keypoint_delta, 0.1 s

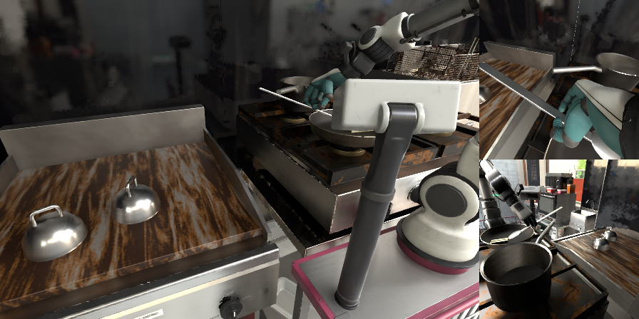R 214 238 773, -40 88 -27, -41 10 91, 6, tips 18 32 107, 18 60 108, 6 45 63, -10 43 56. Camera 497, 0 46 89, 100 1 0

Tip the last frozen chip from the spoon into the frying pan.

R504498503488492498492491487t499510495i502489494m500500500r500500500
